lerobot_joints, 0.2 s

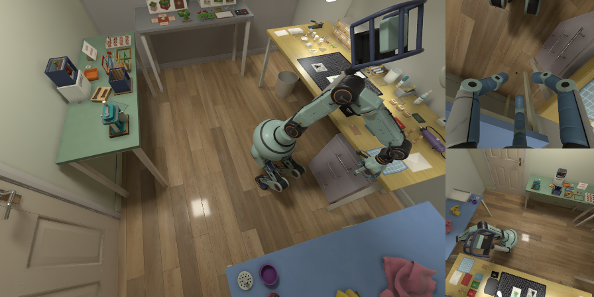R joints -11 -2 109 -3 59 -58, 412 70 832, 1 0 -100, 34 94 0, 46, tips 0 -31 147, 27 16 147, -27 15 146. Torso joints 25. Base. Camera 267 -799 1760, -41 31 -86, 60 80 1
{"j1.pos": -11.0, "j2.pos": -2.2, "j3.pos": 108.5, "j4.pos": -3.1, "j5.pos": 59.5, "j6.pos": -57.8, "grip.pos": 32, "thumb_x.pos": 0.0, "thumb_y.pos": -31.0, "thumb_z.pos": 146.9, "index_x.pos": 26.9, "index_y.pos": 15.5, "index_z.pos": 146.7, "middle_x.pos": -26.5, "middle_y.pos": 15.3, "middle_z.pos": 146.5, "t1.pos": 24.9, "forward.pos": 0.0, "left.pos": 0.0, "turn_left.pos": 0.0}

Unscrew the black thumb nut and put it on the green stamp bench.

{"j1.pos": -10.4, "j2.pos": 3.5, "j3.pos": 110.0, "j4.pos": -3.2, "j5.pos": 52.3, "j6.pos": -58.2, "grip.pos": 32, "thumb_x.pos": 0.0, "thumb_y.pos": -31.1, "thumb_z.pos": 146.9, "index_x.pos": 27.1, "index_y.pos": 15.5, "index_z.pos": 146.6, "middle_x.pos": -26.7, "middle_y.pos": 15.3, "middle_z.pos": 146.4, "t1.pos": 24.9, "forward.pos": -0.1, "left.pos": -0.1, "turn_left.pos": 0.0}
